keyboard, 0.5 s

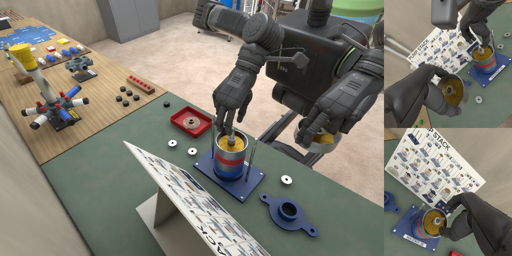R 90 371 399, 0 100 -1, -69 -1 -72, 43, tips 15 18 125, 24 76 125, 6 76 125, -10 40 62, -22 40 55. L 266 337 329, 0 100 0, 84 0 54, 84, tips 16 2 125, 24 -99 126, 6 -96 126, -10 -43 56, -22 -42 50. Camera 583, -3 69 72, 100 5 0

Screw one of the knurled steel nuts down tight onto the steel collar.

R> a61 r10 w38 ring 0 0 3 little 0 0 3 L> a55 r4 w21 q4 x15 thumb -1 0 0
